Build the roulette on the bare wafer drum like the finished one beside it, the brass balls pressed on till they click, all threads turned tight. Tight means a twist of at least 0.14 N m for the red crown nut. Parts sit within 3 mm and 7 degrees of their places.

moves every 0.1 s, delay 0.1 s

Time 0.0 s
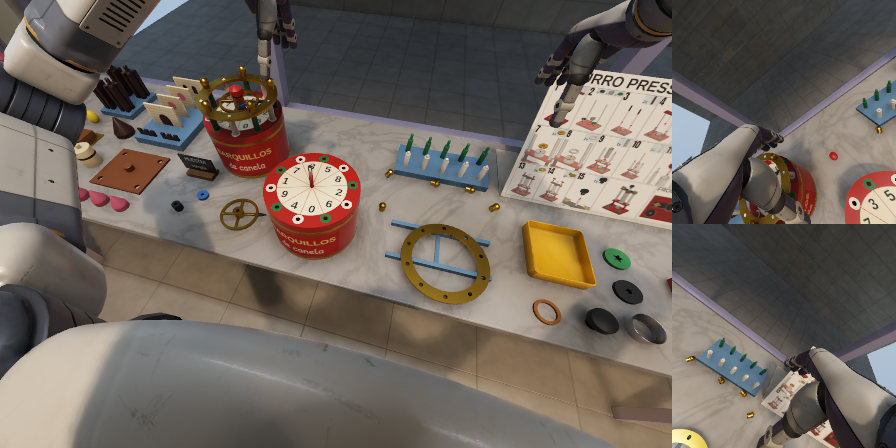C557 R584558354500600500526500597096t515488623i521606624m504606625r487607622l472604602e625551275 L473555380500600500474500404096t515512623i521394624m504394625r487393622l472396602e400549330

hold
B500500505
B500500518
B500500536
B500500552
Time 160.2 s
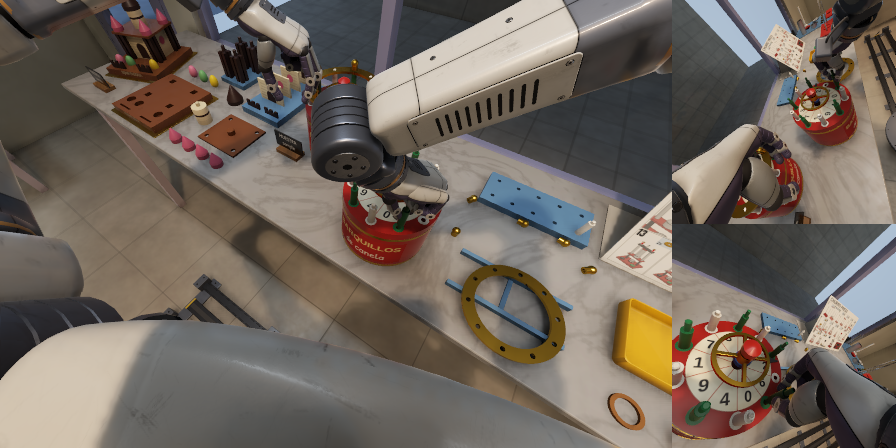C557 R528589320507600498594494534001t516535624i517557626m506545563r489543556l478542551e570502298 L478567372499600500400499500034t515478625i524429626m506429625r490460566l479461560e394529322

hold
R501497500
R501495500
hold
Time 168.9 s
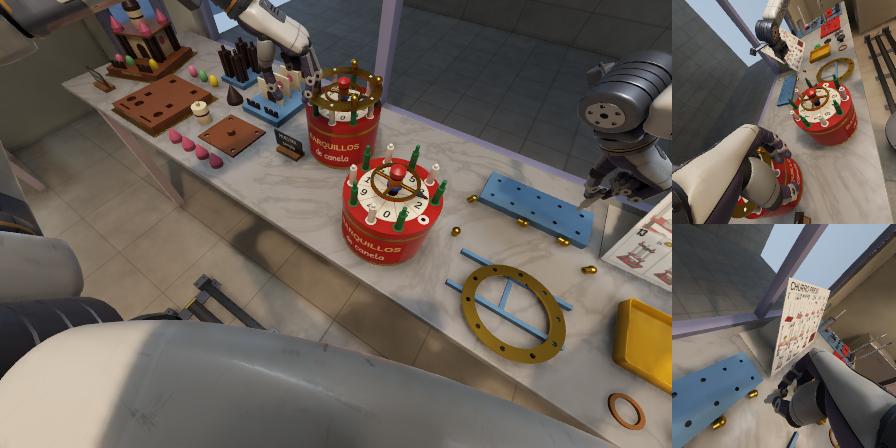C557 R614589332508600499599492486001t515535624i516559625m507545563r490542556l478541551e626524267 L478567372499600500400499500034t515478625i524429626m506429625r490460566l479461560e394529322

R435477494499482501500e484476512
R433487493499482501500e478475518
R431494493500482500500e474478523
R431499492500482500500e470480526
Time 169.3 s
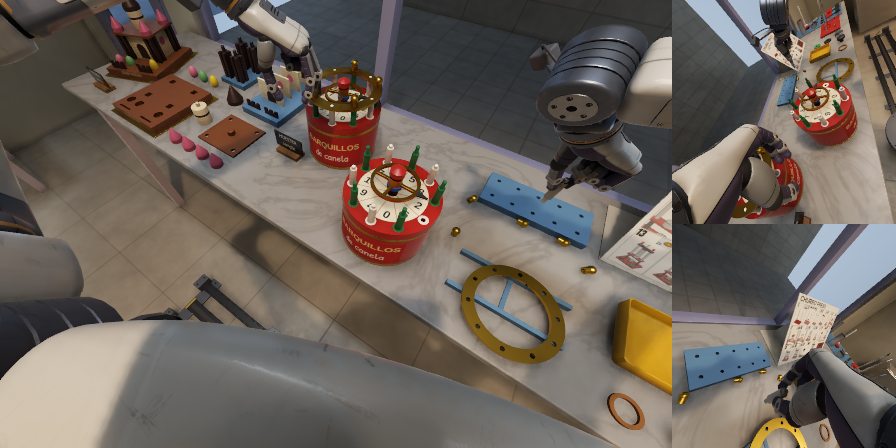C557 R587582330508600501599492511001t515535624i516559625m507545563r490542556l478541551e618514273 L478567372499600500400499500034t515478625i524429626m506429625r490460566l479461560e394529322

R431501493499482501500e464476526
R432501493499481501500e461479526
R431500493500479501500e461486526
R434500493500479501500e463492525
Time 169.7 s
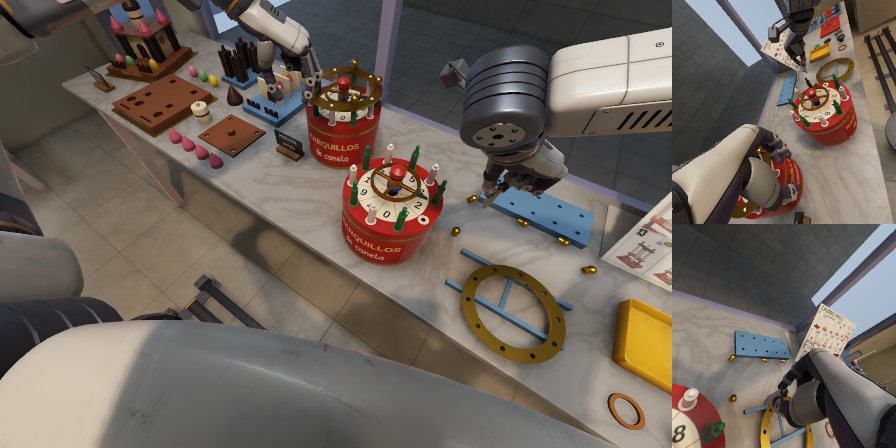C557 R559582327507600503592492538001t515535624i516559625m507545563r490542556l478541551e602506284 L478567372499600500400499500034t515478625i524429626m506429625r490460566l479461560e394529322

R439502493499480501500e464495524
R458508495499486501500
R477514498500492501500
R492512500
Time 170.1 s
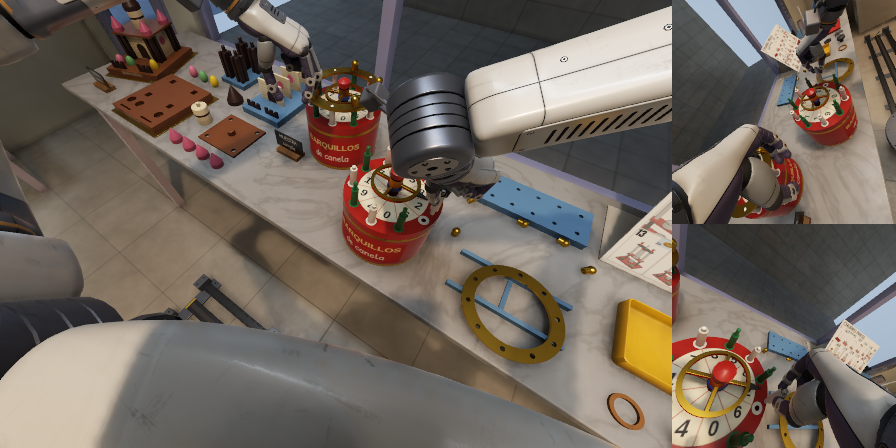C557 R541585324506600504582493557001t515535624i516559625m507545563r490542556l478541551e591506293 L479568372499600500400499500034t515478625i524429626m506429625r490460566l479461560e394529322

hold
hold
hold
hold
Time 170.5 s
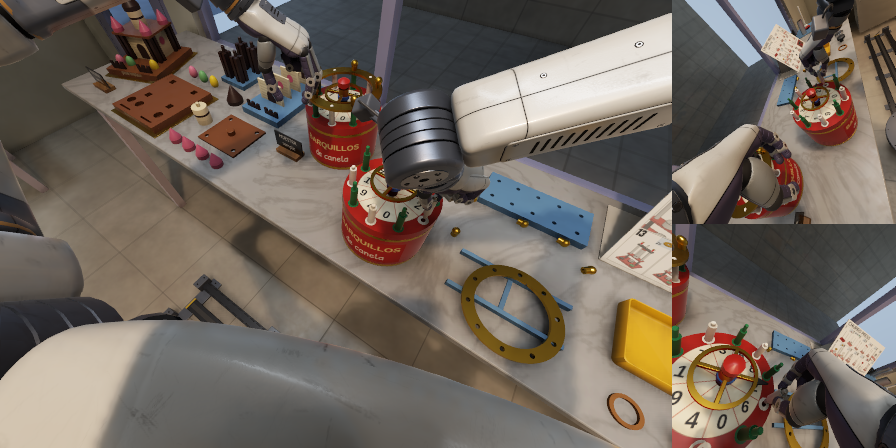C557 R540587325506600504582493557001t515535624i516559625m507545563r490542556l478541551e590507293 L478568372499600500400499500034t515478625i524429626m506429625r490460566l479461560e394529322

R500501499
R499501498
R499502498
R499502499
R500504500
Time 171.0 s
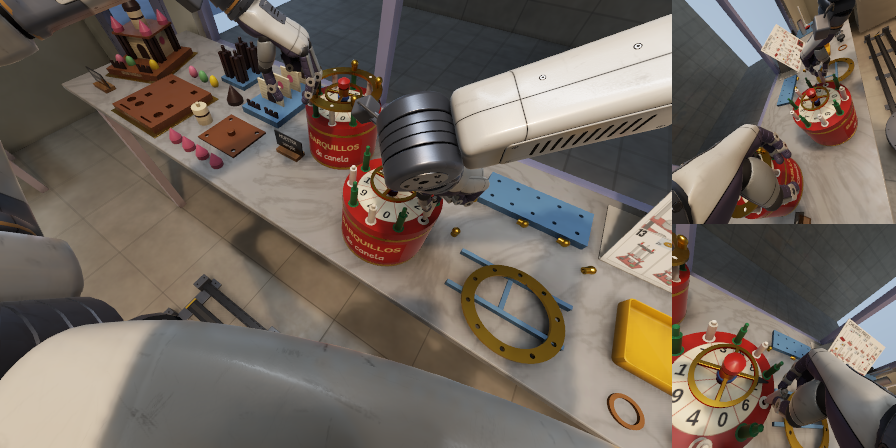C557 R540587324506600504582493557001t515535624i516559625m507545563r490542556l478541551e590507294 L478568372499600500400499500034t515478625i524429626m506429625r490460566l479461560e394529322

R500505500
R500506500
R500505500
R500506500
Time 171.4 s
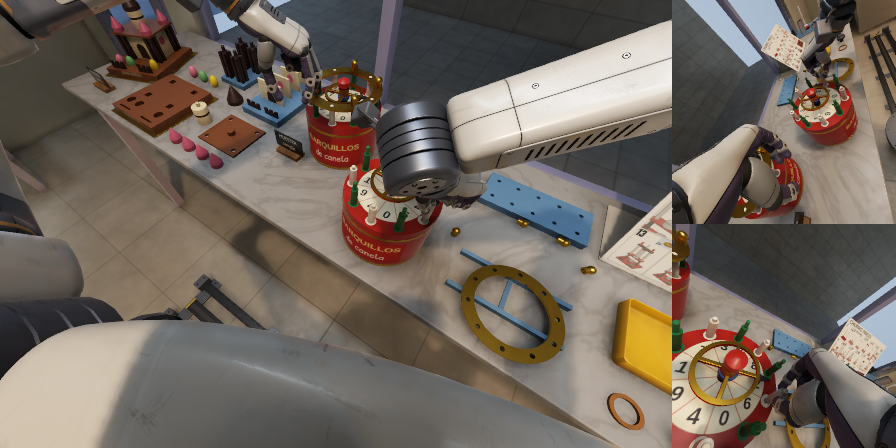C557 R540589324506600504582493557001t515535624i516559625m507545563r490542556l478541551e589508294 L478568372499600500400499500034t515478625i524429626m506429625r490460566l479461560e394529322

R500506500
R500506500
R500505500
hold
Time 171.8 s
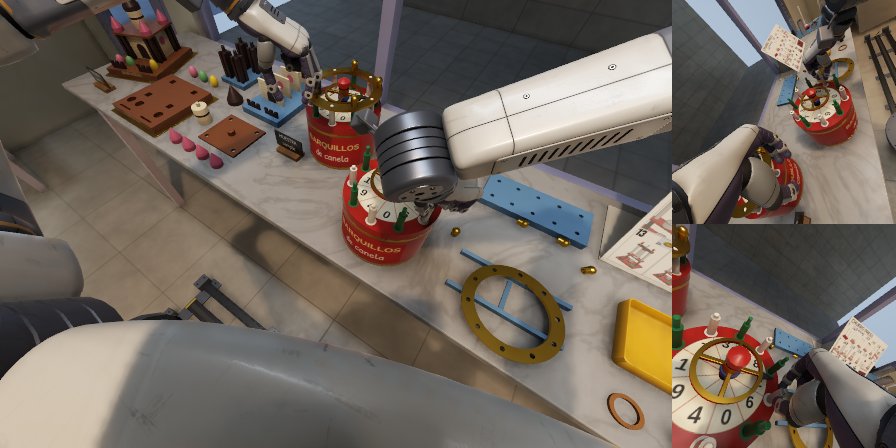C557 R539592324506600504582493557001t515535624i516559625m507545563r490542556l478541551e589510296 L478568372499600500400499500034t515478625i524429626m506429625r490460566l479461560e394529322

R500501500
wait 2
R500500500t501506498i501494498r500501500l500501500
R500499500t500501500i500499500r500501500l500501500
R500498500t500498500i500502500r500499500l500499500
R500495500t500498500r500499500l500499500
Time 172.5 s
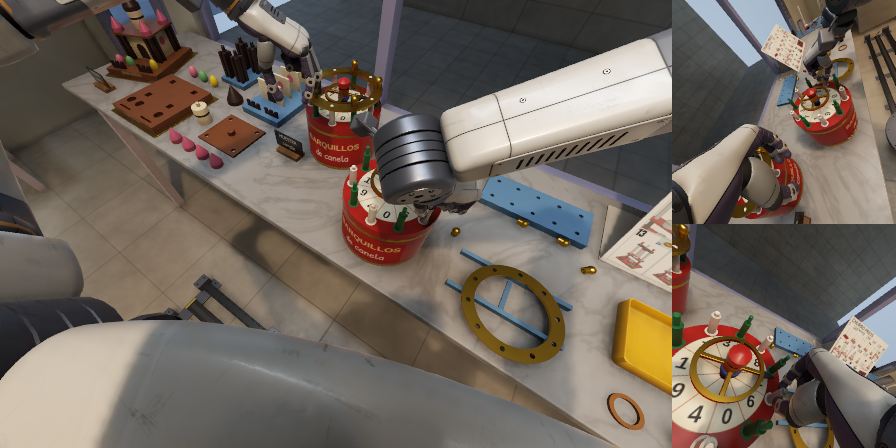C557 R539592324506600504582493557003t515534624i516560625m507545563r490543556l478542551e589510296 L478568372499600500400499500034t515478625i524429626m506429625r490460566l479461560e394529322

R500487500
R500478500
R500474500e503485488
R500476500t500498500i499501500m500500502r500499502l500500503e502485489
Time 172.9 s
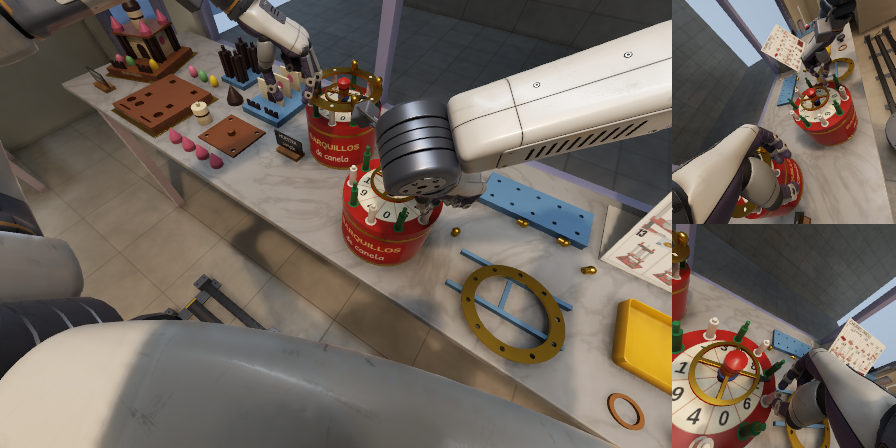C557 R539585324506600504582493557005t515533624i516561625m507545563r490542556l478541551e590506292 L478568372499600500400499500034t515478625i524429626m506429625r490460566l479461560e394529322

R500485500i499502501m500499507r500499506l501499503
Rt500497501m500499505r500499505l501499506
Rl501500504
Rm499499504r500500502l500500503
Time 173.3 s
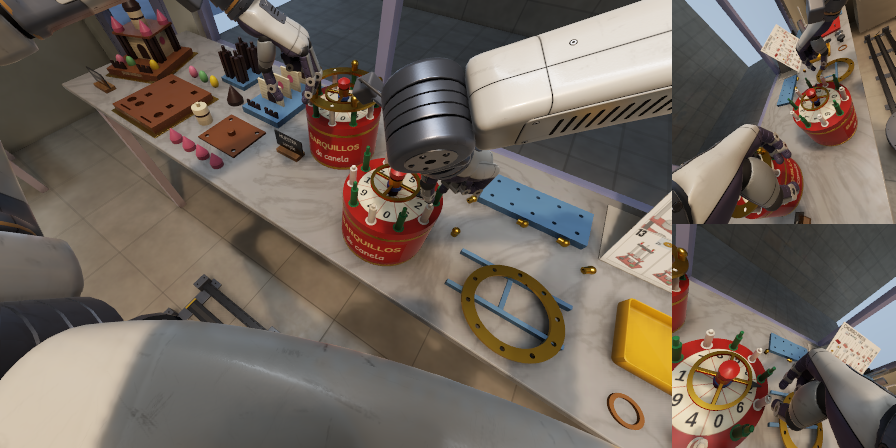C557 R539580324506600504582493557008t515530624i515564626m507544569r490540561l478540556e591504291 L479568372499600500400499500034t515478625i524429626m506429625r490460566l479461560e394529322

Ri500501500m499501504r500500502
Rt500496501i500506501m499501507l500499501
Rt500483502i500520502m499504521r500500502
Rt500469501i502531501m499522544r500500502
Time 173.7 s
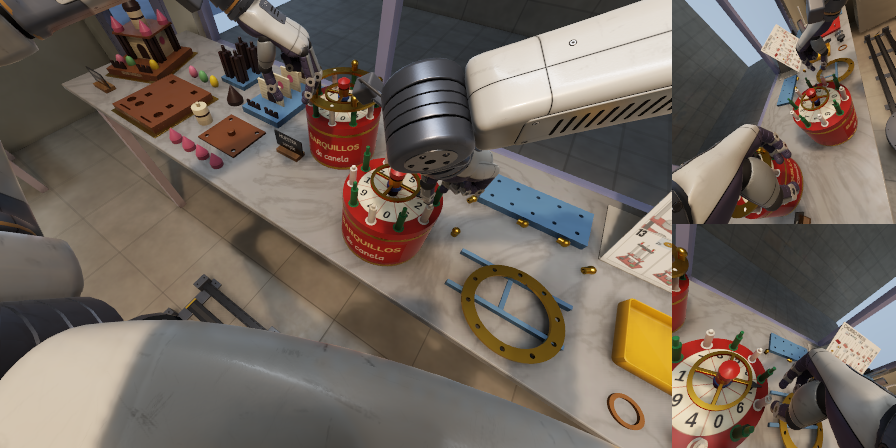C557 R539580324506600504582493557013t515528625i516567626m506544575r490540563l478539558e591504291 L478568372499600500400499500034t515478625i524429626m506429625r490460566l479461560e394529322

Rt500464498i506532498m500554547l501500501
Rt500474496i505522496m500553531r500500502l501500502
Ri506511497m501541509
Rm501518500l500500501
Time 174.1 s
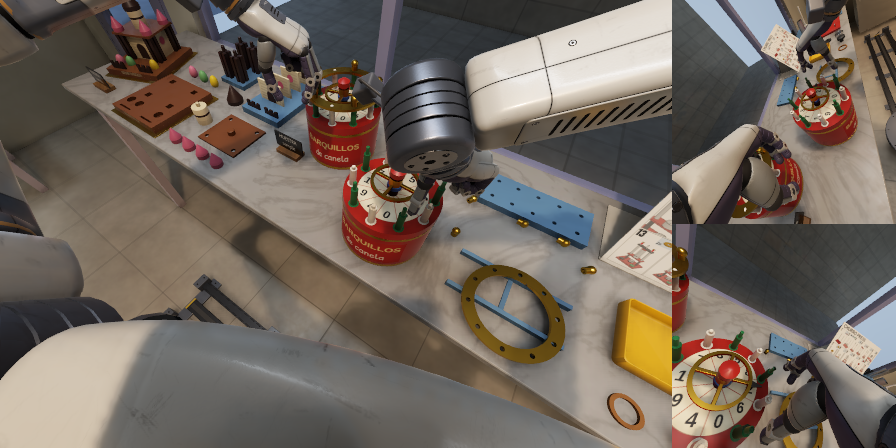C557 R539580324506600504582493557091t515491624i520600626m505594626r491540566l479539559e591504291 L478568372499600500400499500034t515478625i524429626m506429625r490460566l479461560e394529322

hold
Rt500499500
hold
hold
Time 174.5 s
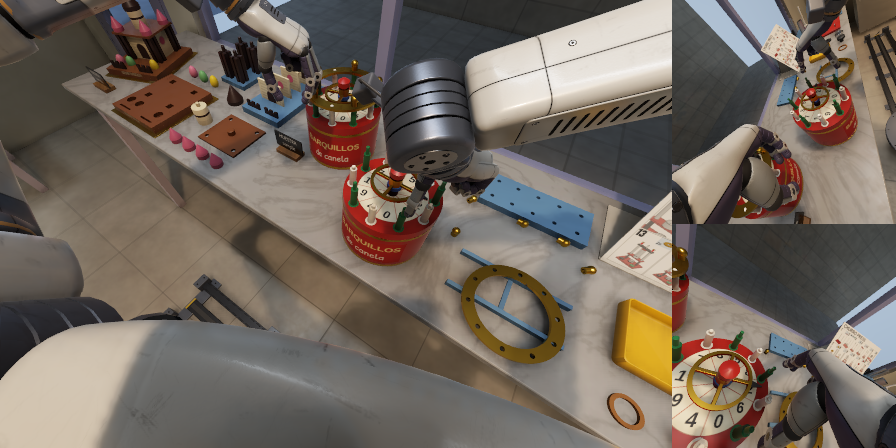C557 R539580324506600504582493557096t515488623i523603625m506606625r491540566l479539560e591504291 L478568372499600500400499500034t515478625i524429626m506429625r490460566l479461560e394529322

R503495499500490500500t500505501i500496500m500494500 L509500491500499500500t500499500i500501500m500501500
R507489498500478500500t500513501i500489500m500488500 L519500481500497500500
R513484495500467500500t500513501m500488500 L533500467500495500500
R518482492499459501500t500512501m500488500 L542499458500494499500e506489501
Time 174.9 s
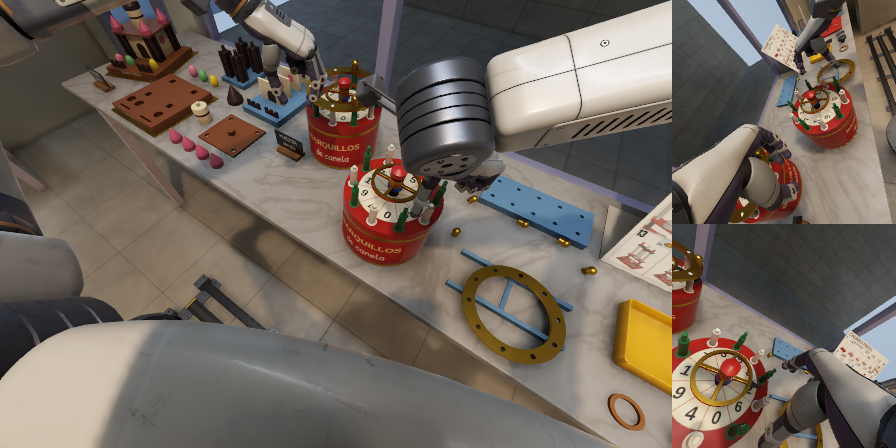C557 R541578323505600505569493572086t515495624i523594627m506597625r491540566l479539560e601503284 L484568367499600500400499497032t515477625i523430626m506430625r490460566l479461560e394528322

R524483491499454501500i501493499m500488500 L548499452500493499500e512482503
R528485490500453500500t500504498i500489500m500488500 L548500452500493499500e518478505
R531490489500456500500t500508499i500488500m500488500 L546500454500493500500
R531493488499460500500t500510500i500488500m500488500 L542500458500494499500
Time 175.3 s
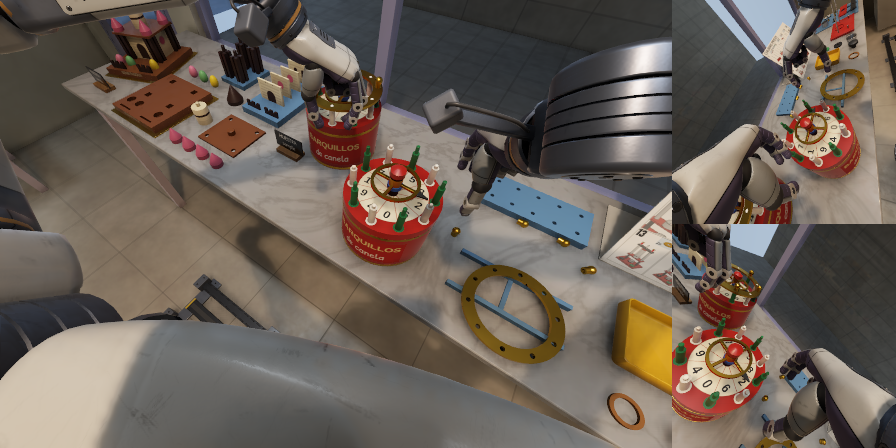C557 R551571320501600506512494599063t515505625i524584625m506583625r491540566l479539560e627515257 L502568348500600500401500488032t515477625i523430626m506430625r490460566l479461560e401520324

R532495488499462500500t500512500i500488500m500489500 L539500461500495499500
R534497489500464500500t500511500i500495500m500495500 L536501463500495499500e532475505
R536499488500464500500t500510500i500495500m500496500 L536501463500495499500e536472503
R536504487500465500500t500501500m500497500 L536502463500495499500e539473501
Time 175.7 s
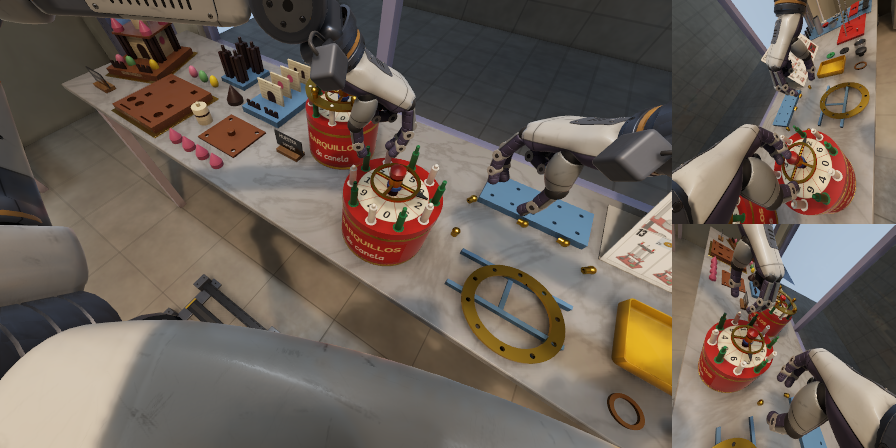C557 R564569315498600505461495592038t515519624i524572626m506572625r491540566l479539560e637531233 L518568331501600501402501480032t515477625i523430626m506430625r490460566l479461560e414509326

R535507488500465500500t500501500m500498500 L536504464499495499500e543474500
R535512488500464499500t500502499i500498499m500498499 L536508465499495500500
R536519487500461499500t500501500i500500499m500501500 L537514463500495500500
R537527487500459499500t500503500i500499500m500499500 L538521462500495499500
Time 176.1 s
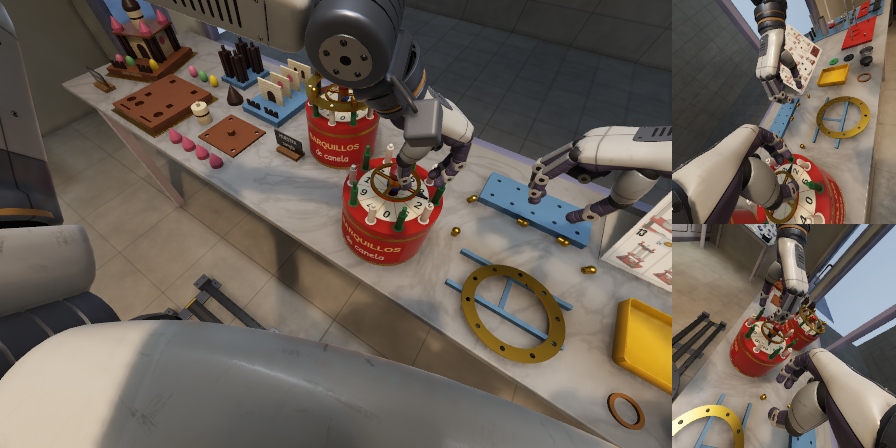C557 R577572310497600503426495567033t515521624i524569625m506569625r491540566l479539560e639538225 L532569318501600501403501474032t515477625i523430626m506430625r490460566l479461560e428501326

R538539487500458500500t501506499i500497500m500498499r500500498l500500498 L538531461500495499500
R537550487500457500500t501510498i499495499m500495498r500500497l501500497e500503515 L537540462500495499500
R533559489500459499500t500500501i500501500m500502500r499500500l500500501 L534547466500495499500
R529562491500462499500t499497501l500500501 L532551469500494499500e566536507
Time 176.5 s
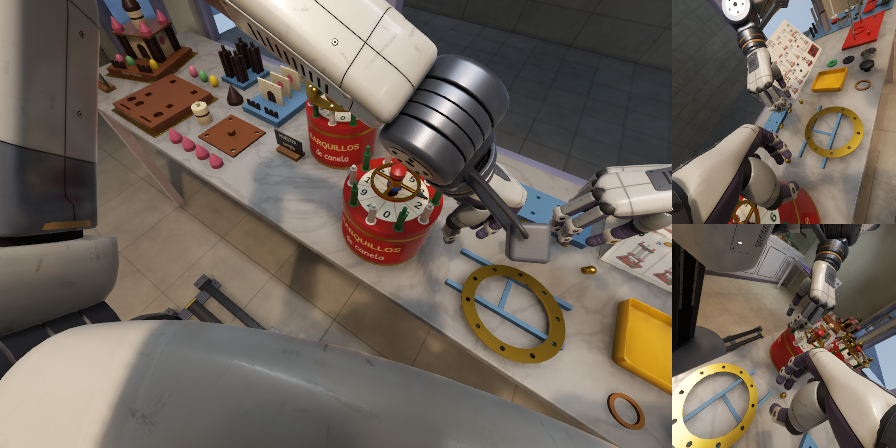C557 R594590304495600500400495507022t516529623i523566624m506566624r491540564l479539558e639542229 L549584301501600502405502467032t515477625i523430626m506430625r490460566l479461560e461500326

R525564491500466499500r500500502 L530553470500495499500e559562516
R522561492500469499500t500498500 L530554470500495499500e552584518
R514549495501479499500 L528553473500495499500e543595512
R507535498501490499500 L524551476500496499500e531595503
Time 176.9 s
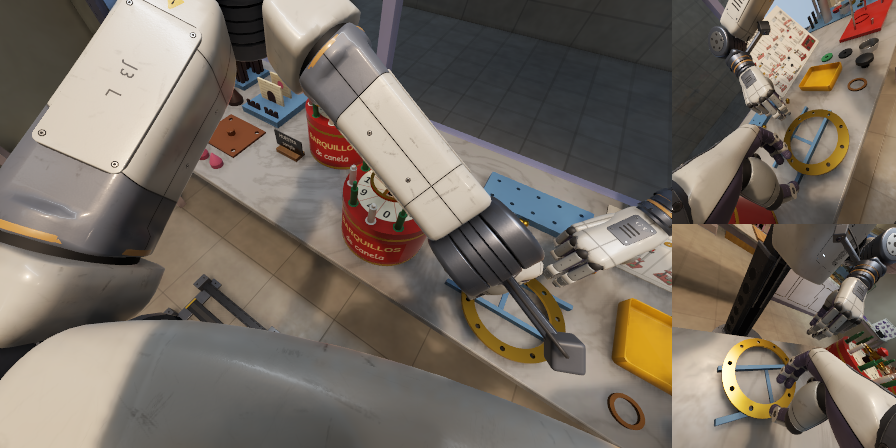C557 R604615300496600498408496462030t515524624i524569625m506570625r490540566l479539559e638546239 L561606288502600501408502461032t515477625i523430626m506430625r490460566l479461560e484531332

R502518499e500507503 L515542483500497499500e516576498
Re500501502 L506532492e504555498
L501517499e499527499
Le498512500
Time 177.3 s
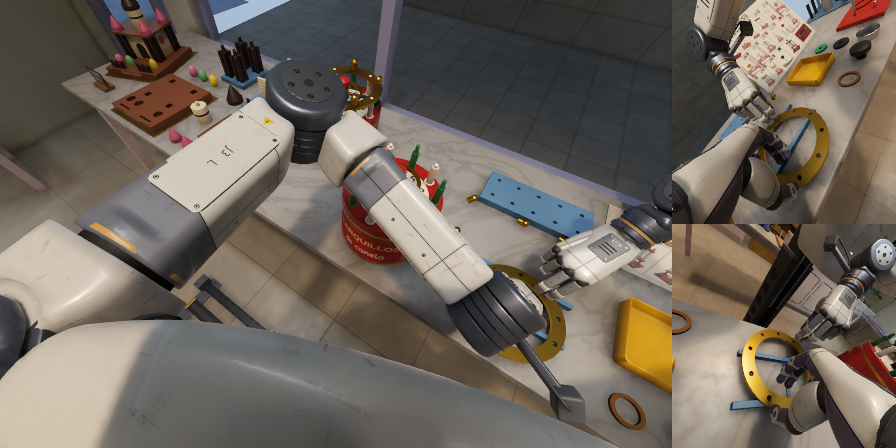C557 R605622300497600499409497458031t515524624i524569625m506570625r490540566l479539559e638547240 L567622282502600501410503457032t515477625i523430626m506430625r490460566l479461560e488555331

hold
L500500500
hold
hold
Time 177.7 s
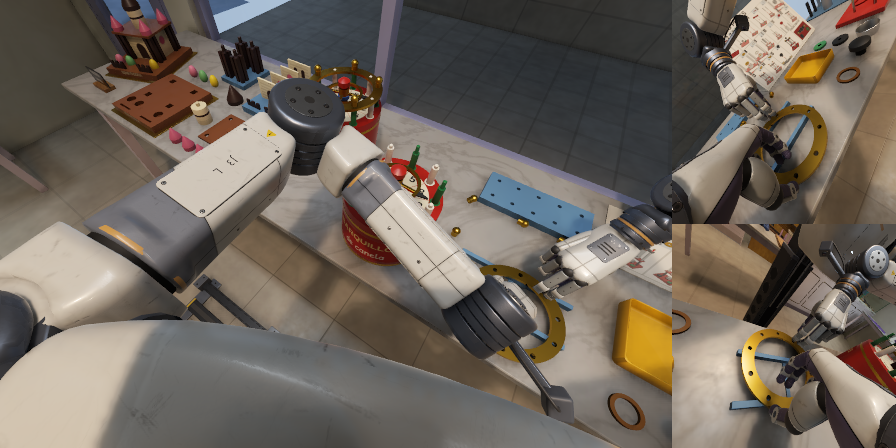C557 R605622300497600499409497458031t515524624i524569625m506570625r490540566l479539559e638547240 L567622282503600501410503457032t515477625i523430626m506430625r490460566l479461560e487556331

R500509500 L500509500e498514499
R500519499 L500518499e496527498
R500523499 L500521499e494534497
R500519500 L501518500e493531497
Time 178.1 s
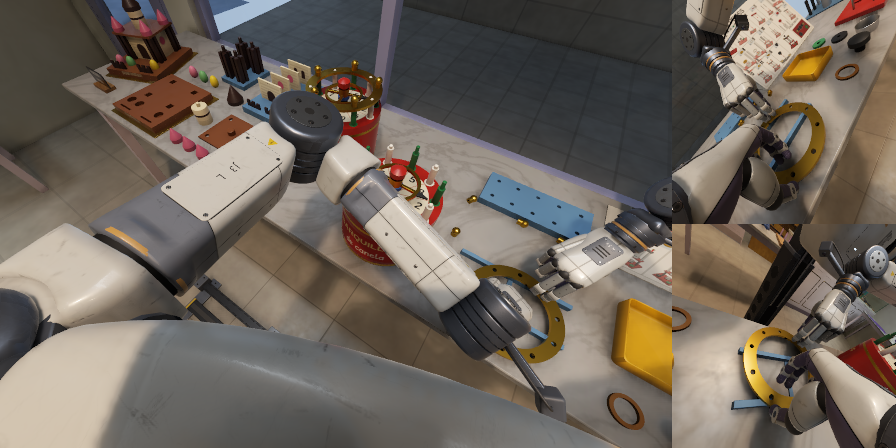C557 R605627300497600499409497458031t515524624i524569625m506570625r490540566l479539559e638549242 L567627282503600501410503457032t515477625i523430626m506430625r490460566l479461560e486565330

R500511500 L501511500e495519498
Le498508499
hold
Rt500505500i500496500m500496500 Lt500494500i500506500m500505500
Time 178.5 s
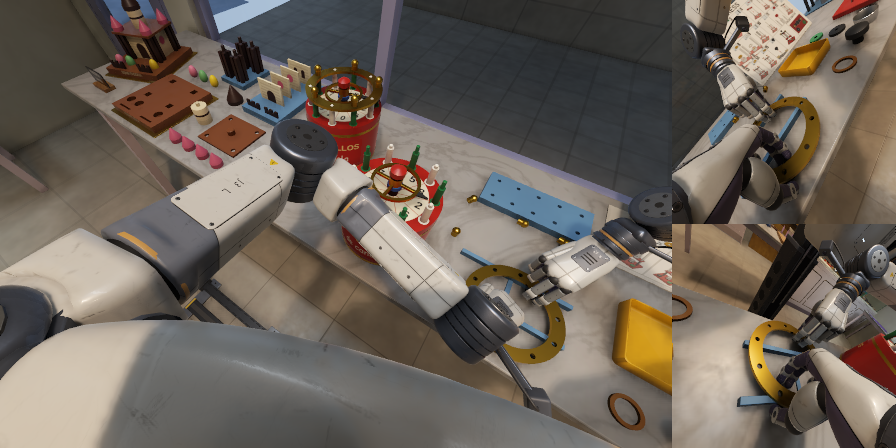C557 R605631300497600499409497458031t515524624i524569625m506570625r490540566l479539559e638549243 L567631282503600501410503457032t515477625i523430626m506430625r490460566l479461560e485570330

Le498504500
Rt500505500m500496500 Li500506500m500506500e497508499
Rt500499500i500496500m500496500 Lt500500499i500502500m500506500
Rt500499500i500496500m500496500 Lt500498499i500503499m500501499
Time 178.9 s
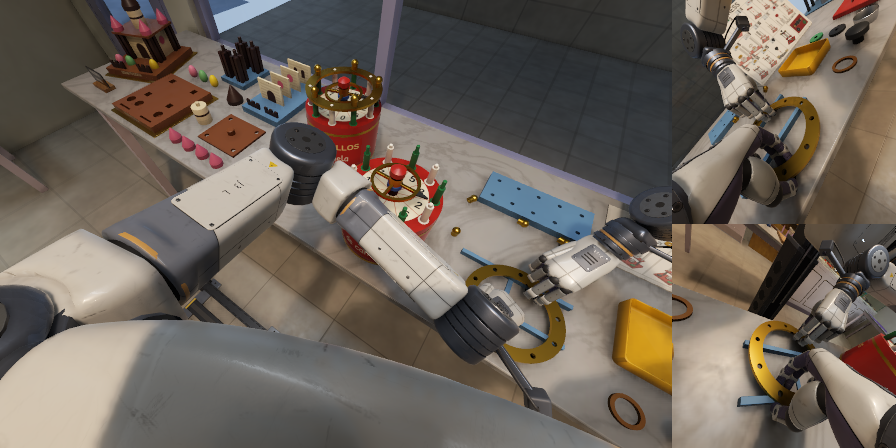C557 R605631300497600499409497458024t515527625i524566625m506567625r490540566l479539559e638549242 L567631282503600501410503457023t515473625i524434626m506435626r490460566l479461560e484572329

Rt500503499i499500500m500499500 Lt500491498i499505498m500503498r500500499l500499499
Rt501510498i499498499m500497499r500500499l500500499 Lt501485497i499508498m500505497r500500497l501500497
Rt501516496i499495498m500495497r500500497l501500497 L499500500t501483495i499509497m499508497
Rt501516496i500493498m500493497 Lr500500497l501499497
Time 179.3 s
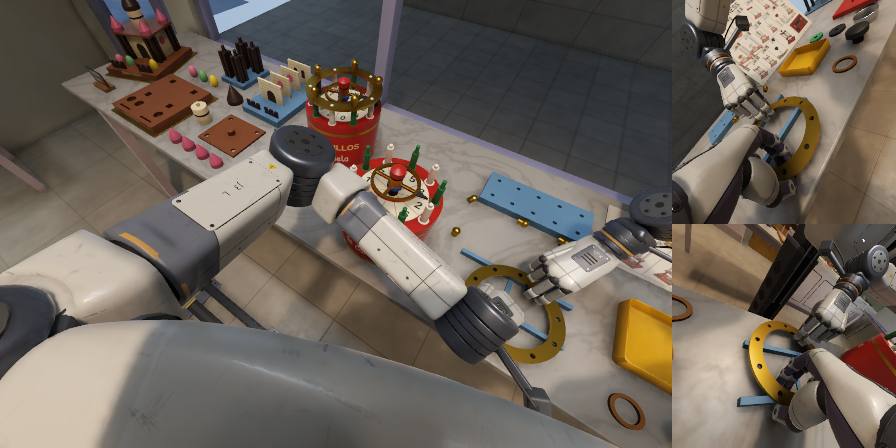C557 R605631300497600499409497458021t515528624i523565625m506565625r490540565l479539558e638549242 L567631282503600501410503457021t515471624i524435626m507436625r490460563l479461557e484572329

Ri500493498m500492497r500500497 Li499510497r500500497l501500497
Rt501515496r500500497l501500498
Rl500500498 Lt502485496r500500497l500500498e498505499
Rr500500497l500500498 Le497509498
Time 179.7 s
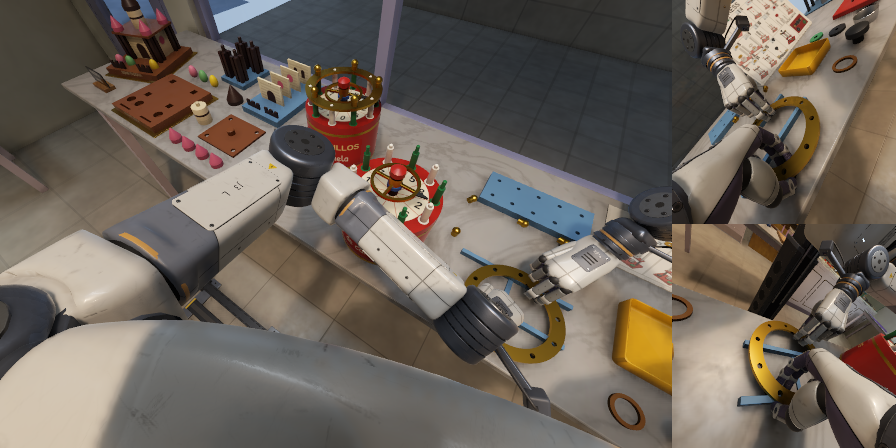C557 R605631300497600499409497458021t515529624i524564625m507565625r491540562l479539556e638549242 L567631282503600501410503457021t515471624i524435625m506436625r491460561l480461555e484572329

Rr500500497l500500498 Lr499500497l500500498
hold
Rr499501498l500501498 Lr500499498l500499498
hold
hold
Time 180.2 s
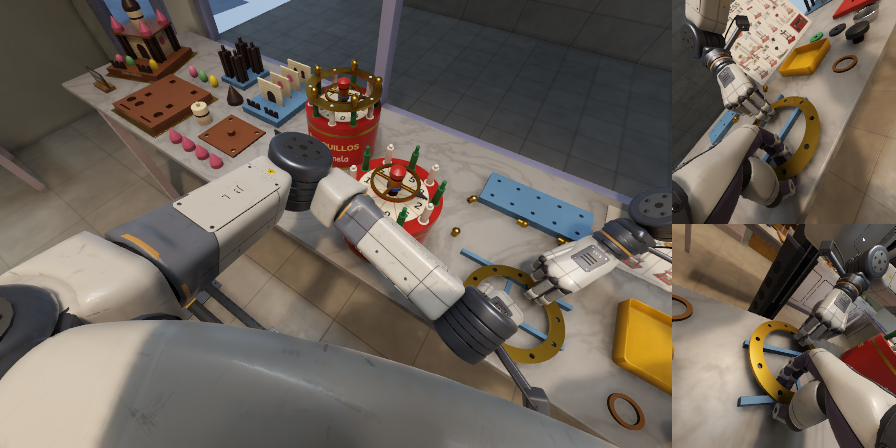C557 R605631300497600499409497458021t515529624i524564625m507565625r490540558l479540552e638549243 L567631282503600501410503457021t515471624i524435625m506436625r490459557l479460552e483574329

Rr500501499l500501499 Lr499499499l500499499
hold
hold
Rr500501499l500501499 Lr500498499l500499500
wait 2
R499488500 L500488501e497504500
R499474502 L500475502e494509500
R498457509 L499458508e491512500
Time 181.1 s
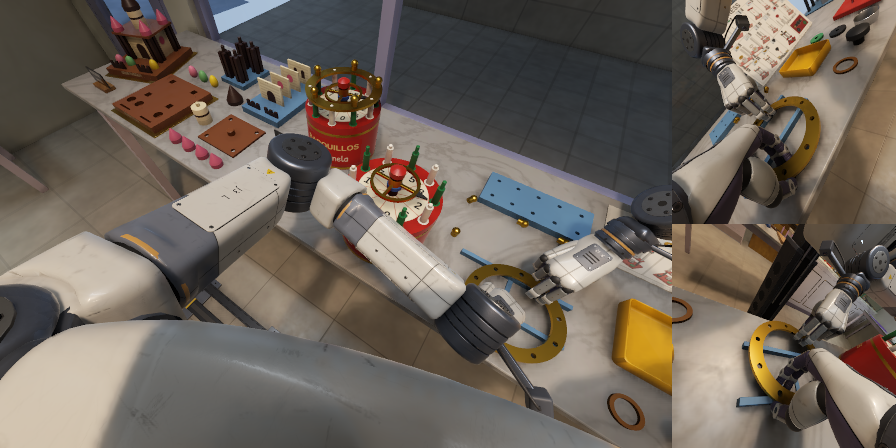C557 R605627300497600499409497458021t515529624i524564625m507565625r490542556l478542551e638548241 L567627282503600501410503457021t515472624i524436625m506436625r490457556l478458551e482576329

R498445515 L498445516e491502504
R498436520 L497436522500501500500e493476512
R497433523499501500500 L497433524e495439520
R494433524 L495433524501501500500e488414523
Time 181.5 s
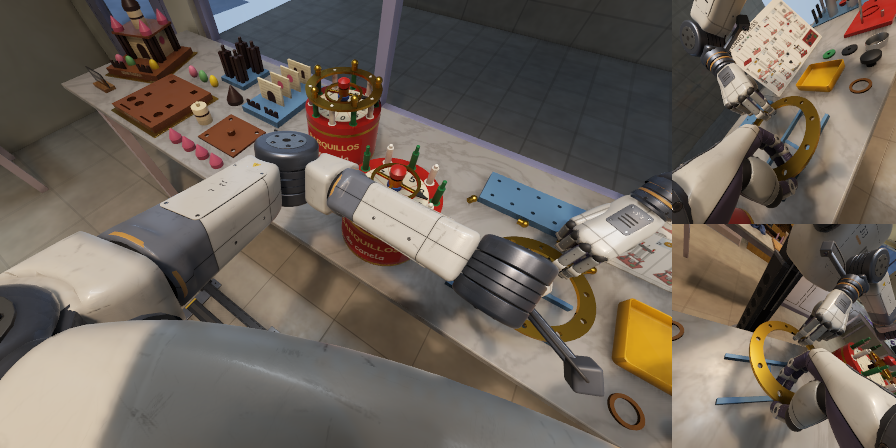C557 R604602307497600499409497458021t516529624i524564625m507565625r490542556l478542551e637541243 L566603290503600501409503458021t515472624i524436625m506436625r490457556l478458551e479567333

R490436525500501500500e496487511 L490434526e479417517
R479443529500501500500e490479528 L478442530500501500500e464444513
R467453533e485476536 L466452534e452470513
R454466538499501500500e481478541 L454467539499502500500
